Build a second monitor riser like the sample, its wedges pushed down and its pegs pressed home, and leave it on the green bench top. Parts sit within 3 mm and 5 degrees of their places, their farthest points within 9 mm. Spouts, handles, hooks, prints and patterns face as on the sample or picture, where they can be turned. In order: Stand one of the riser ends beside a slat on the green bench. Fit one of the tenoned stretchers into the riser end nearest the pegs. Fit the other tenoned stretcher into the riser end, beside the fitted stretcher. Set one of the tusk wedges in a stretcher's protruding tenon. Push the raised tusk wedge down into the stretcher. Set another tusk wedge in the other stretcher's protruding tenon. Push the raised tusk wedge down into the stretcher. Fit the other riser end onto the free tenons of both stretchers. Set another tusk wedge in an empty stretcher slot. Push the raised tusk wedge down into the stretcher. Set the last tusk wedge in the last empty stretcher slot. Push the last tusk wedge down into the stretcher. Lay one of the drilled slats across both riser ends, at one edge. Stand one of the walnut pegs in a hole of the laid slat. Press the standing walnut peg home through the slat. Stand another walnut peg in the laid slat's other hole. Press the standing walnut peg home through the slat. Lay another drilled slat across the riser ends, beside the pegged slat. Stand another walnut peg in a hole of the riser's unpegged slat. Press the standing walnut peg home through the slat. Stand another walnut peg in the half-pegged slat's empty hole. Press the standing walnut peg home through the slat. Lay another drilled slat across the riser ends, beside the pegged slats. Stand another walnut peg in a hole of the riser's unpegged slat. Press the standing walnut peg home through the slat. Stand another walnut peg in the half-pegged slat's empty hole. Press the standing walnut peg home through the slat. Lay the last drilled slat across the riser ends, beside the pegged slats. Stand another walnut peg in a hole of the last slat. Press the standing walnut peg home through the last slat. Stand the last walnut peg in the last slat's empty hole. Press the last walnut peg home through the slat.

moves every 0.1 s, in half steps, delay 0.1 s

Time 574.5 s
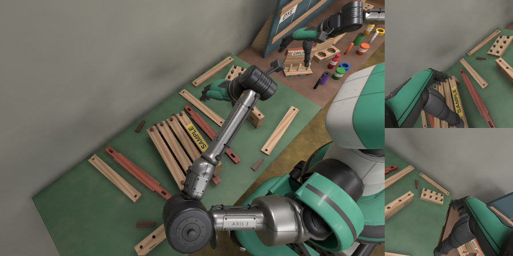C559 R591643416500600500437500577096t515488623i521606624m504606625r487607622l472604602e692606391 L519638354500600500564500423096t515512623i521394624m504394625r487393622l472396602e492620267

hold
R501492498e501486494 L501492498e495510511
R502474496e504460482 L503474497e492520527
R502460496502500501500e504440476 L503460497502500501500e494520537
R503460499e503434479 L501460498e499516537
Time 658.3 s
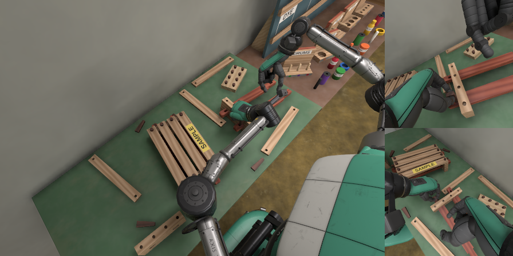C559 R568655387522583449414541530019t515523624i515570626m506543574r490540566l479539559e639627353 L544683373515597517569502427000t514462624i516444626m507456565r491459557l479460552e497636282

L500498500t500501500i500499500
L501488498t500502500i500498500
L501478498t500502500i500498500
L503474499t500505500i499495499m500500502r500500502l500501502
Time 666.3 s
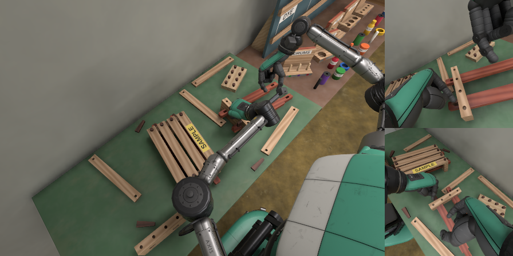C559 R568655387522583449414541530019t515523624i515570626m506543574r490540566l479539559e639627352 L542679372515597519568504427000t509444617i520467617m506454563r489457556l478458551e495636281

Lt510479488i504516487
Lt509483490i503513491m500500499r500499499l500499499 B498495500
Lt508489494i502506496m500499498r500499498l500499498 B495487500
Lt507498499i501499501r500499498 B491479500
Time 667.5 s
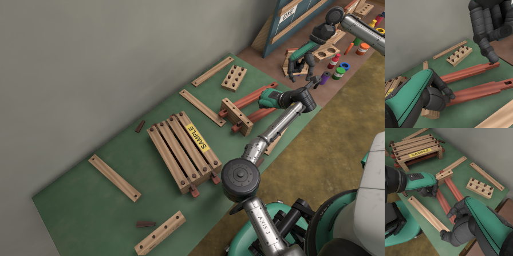C559 R597655398522583449414541530019t515523624i515570626m506543574r490540566l479539559e669627364 L572679384515597519568504427000t509452620i519458622m506456565r490458558l479459553e524636292

Lt503505502 B493482500
Lm500500501 B496491500
hold
Li501493502
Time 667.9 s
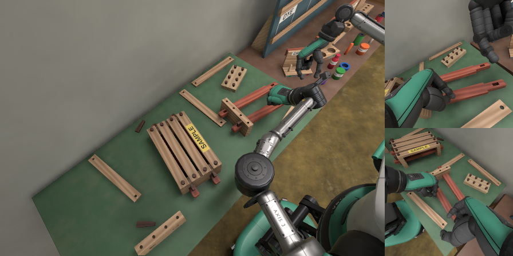C559 R606655402521583449413540530019t515523624i515570626m506543574r490540566l479539559e677627367 L581679387514597518568504427000t509452620i520457623m506456568r490458560l479460555e533636295

hold
Lt502505501
Li501494502
hold
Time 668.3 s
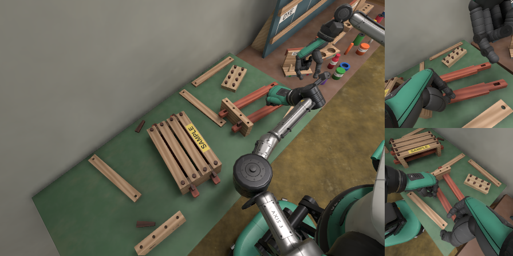C559 R605655401522583449414541530019t515523624i515570626m506543574r490540566l479539559e677627367 L580679387515597519568504427000t509453620i520457623m506456568r490458560l479460555e532636295

Li502493503
hold
hold
hold
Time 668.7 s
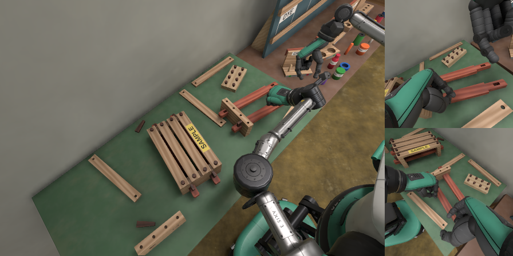C559 R605655401522583449414541530019t515523624i515570626m506543574r490540566l479539559e677627367 L580679387515597519568504427000t509455620i521454624m506456568r490458560l479460555e533636295

Lt502494498i501506497m500500501r500500501l500500501
Re498512499 Lt503479490i504521488m501500500l501500500
Lt506468480i506531477m500499498r500500499l500500499
Re495518502 Lt505476485i507523484m500500497r500499497l500499498
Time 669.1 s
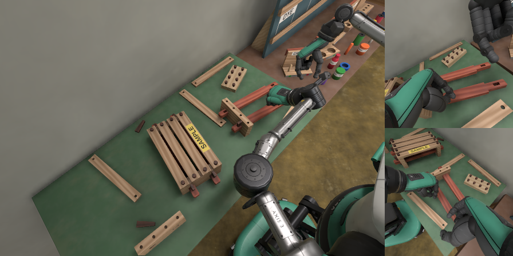C559 R605655401522583449414541530019t515523624i515570626m506543574r490540566l479539559e677628367 L580679387515597519568504427000t509448617i519462620m507456568r490458561l479460555e533636295

Re495524502 Lt505490495i506505497m500500497l500499498
R500500500e491522505 Lt503501502i502489507m500500497r500499497l500499498
Re491518505 Lt501523509i500473513m500502508r500502508l501502507
Re492522503 Lt501522508i502476512l501502507
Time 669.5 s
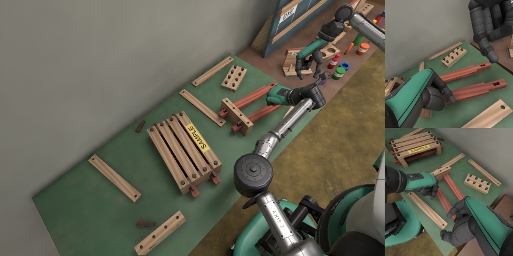C559 R605655402522583449414541530019t515523624i515570626m506543574r490540566l479539559e676632368 L580679387515597519568504427000t509444615i519466617m506454566r490458558l478459552e533636295

Re489526504 Lt500522506
Re488528503 Lt502514502i498496502
Re485530504 Lt502510501i497501500
Re483532503 Lt502506501i497502499
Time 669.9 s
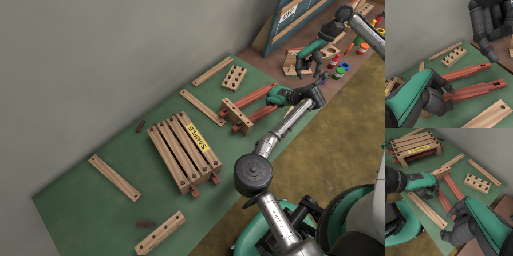C559 R605655402522583449413540530019t515523624i515570626m506543574r490540566l479539559e674638369 L580679387515597519568504427003t511469623i522445627m506456574r490460566l479461560e533636295

Re480534504 Lt502499499i499510496r500500499
R500498500 Lt503481493i503525488m500500497r500500497l500500498
Lt505467485i506535478l500500497
Lt505469486i507529480m500500497r500500497l501500497
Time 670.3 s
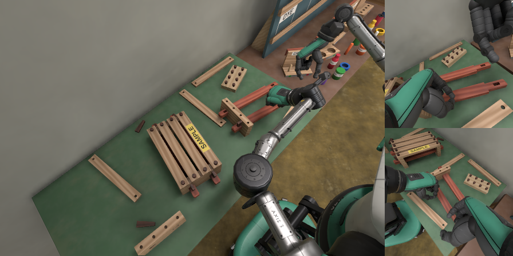C559 R605655402522583449414541530019t515523624i515570626m506543574r490540566l479539559e671644369 L580679387515597519568503427000t512467621i519459621m506456573r490460564l479461558e532636295

Lt505479491i506518488m500500497r500500497l501499497
Lt505496499i502498501m500500497r500500497
L497500497t503509505i499486509m500500497r500500497l500500498
L480496480500504500500t502516507i498481511m500500497r500500497l500500498
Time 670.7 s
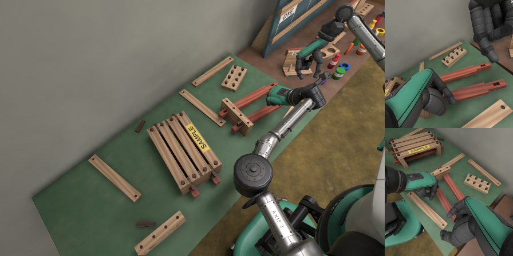C559 R605655402522583449414541529019t515523624i515570626m506543574r490540566l479539559e671643369 L580679387515597519568504427000t511453616i521472614m506456569r490460561l479460555e533636295

R499498497 L462492459499506502500t502517506i499480510m500500497l500500498
R497498497503500499500 L442488439498508504500m500500497r500499498l500499498
R495500496i500498500 L430486427498512504500t503512503i501488505m500500499r500498499l500499500e411492440
R481508483507504499500t500502500i500499500 L426486421498514504500t503505502m500500501r500499501e409490429
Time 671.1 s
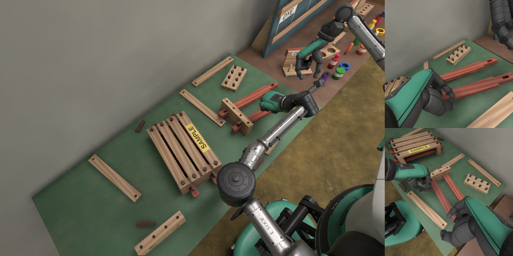C559 R605655401522584450414541530019t515523624i515570626m506543574r490540566l479539559e671643369 L570677377514597518565505424000t511468622i520454623m506456565r490459558l479460553e522637290

R462518463516506498500 L426486421498512504500t502487496i502514493m500500502l500500502e414492422
R446530445523508497500 L426488421498512504500t504471488i505528483l500500501e423496417
R434536433528510497500 L424486420498514504500t505466483i508532478m500499499r499499499l500500499e431496410
R430538427529510498500 L424484420498514504500t505476489i507521486m500500497r500499497l500499498e438492402
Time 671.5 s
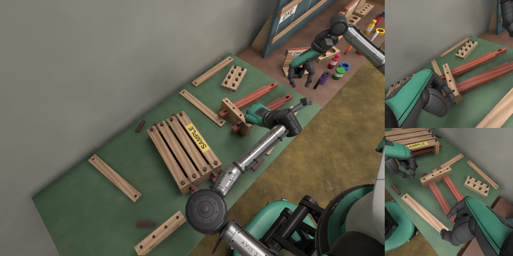C559 R598659395522588458416539537017t515525624i515569626m506543574r490540566l479539559e673644368 L556675362513598517558506419000t512466622i518458621m506456567r490459559l478459554e503635273

R432542421529510498500 L424484420498512504500t506489496i504508495m500500497e447492398
R436542419529512498500 L426486421497512503500t503508504i500488507m500500497r500499497l500499498e456494393
R438544418529512500500 L426486421497512503500t503515507i499482510m500500497l500499498e464494385
R444544416529510500500 L426486421498512504500t502518506i500480510m500499498r499499498e474494381
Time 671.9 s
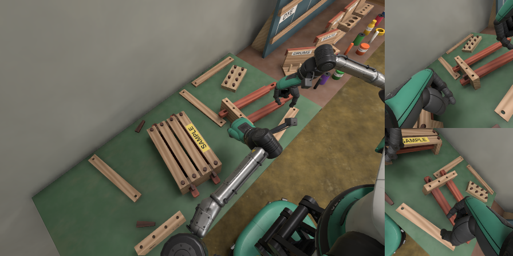C559 R581670377521595479421529554016t515525624i515569626m506543574r490540566l479539559e670648369 L537671343512598514549507413000t510453617i518470615m506456563r490457556l478458551e491634251

R447546413528510497500 L426484421498514504500m500499501r500500501l501501500e487492378
R450546412526510496500 L425486423498514504500m500500503r500501503l501502502e497492378
R452544411527510499500e406540504 L427486423498512504500t503504502m500501504r500501504l501502503e507492382
R456546408527510499500e402522504 L439488435498510504500t503486496i502514494m500501504r500501503l501501503e513494403
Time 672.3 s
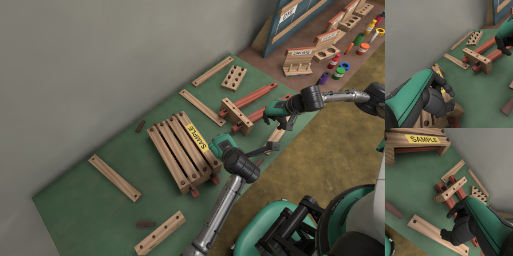C559 R570681359523597498426519565016t515525624i515569626m506543574r490540566l479539559e656657371 L521669326510599513540508409001t512470623i520452624m506455564r490458557l478459552e487632224

R460544408525510498500e392502502 L454490451499508502500t505471488i505528484m500500502
R466544410523508497500e387480502 L475496473t505466482i508532478m500500499r500500499l500499499
R469544414521506496500e378442503 L491498491t505475489i507522486m500500497r500499497l500499498
R474540427519506497500e379418496 Lt505486494i504511493m500500497
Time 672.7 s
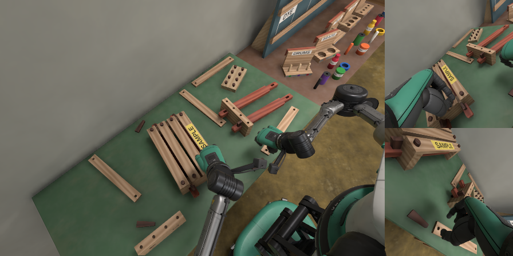C559 R562689342524596513430508571016t515525624i515569626m506543574r490540566l479539559e632658371 L513667317509599512536508407000t510463621i519461621m506456566r490458559l479460554e490632207

R479534438514506498500e391422484 Lt503508504i500489507m500500497r500499497l500499498
R489522460508504497500e429452482 Lt503515506i499483509m500499497l500499498
R496508485503502499500e474482490 Lt502518507i500480510r500499498
Lm500499501r500500501l500500501
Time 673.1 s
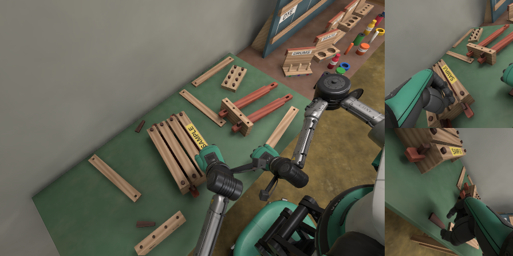C559 R557696329527593524434500575016t515525624i515569626m506543574r490540566l479539559e610643369 L512667317509599512536508407000t510456619i519465618m506455562r490457556l478458550e490631207

Li501489505m500500504r500501503l501501502
Lt502503500i500498500m500501505r500501504l501502503
Lt503483494i503517492m500501504l501501503
Lt505468485i505530481m500500501l500500501
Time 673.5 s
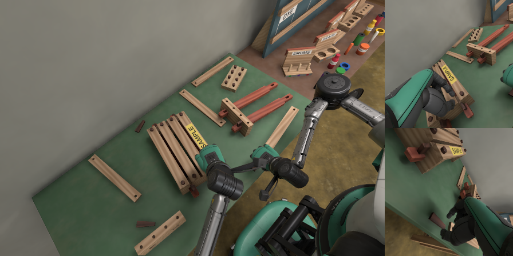C559 R557696329527593524434500575016t515525624i515569626m506543574r490540566l479539559e610643369 L512667317509599512536508407000t512469623i520453623m506456566r490458559l479459553e490631207

L500500500t505467484i507530480m500500498r499500498l500499499
Lt505477490i506519488m500500497r499499497l500499498
Lt505496499i502500500m500500497l500499498
Lt503510505i500488507m500500497r500499498l500499498
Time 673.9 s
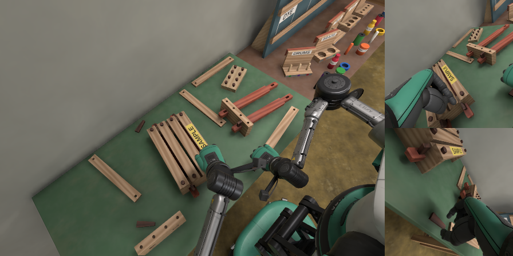C559 R557696329527593524434500575016t515525624i515569626m506543574r490540566l479539559e610643369 L512667317509599512536508407000t510450616i521473613m506456564r490457557l478459552e490631207

Lt503517507i499482509r500499498l500499498
R502504501 Lt502518506i500481509m500499498r500499498
R500520509e501488503 Lm500500502r500500501l501501501
R498534514e500478504 Lm500500504r500501503l501502503
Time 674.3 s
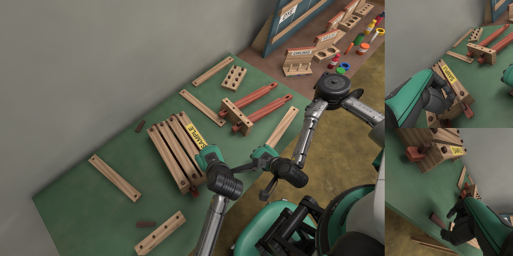C559 R557696329527593524434500575016t515525624i515569626m506543574r490540566l479539559e610643369 L512667317509599512536508407000t509459620i520461619m506455562r490457555l478457550e490631207

R499540513e498478504 Lt502502501i500499501m500501505r500502504l501502504
R503536508t500504500i500495500e496482500 Lt503483494i503516492m500500504r500501503
R503524503t500505500i500494500e494484499 Lt505468486i505530482m500500501r500500501l500500501
R502510501i500494500e494488499 Lt505467483i508530479m500499498r500499498l500499499
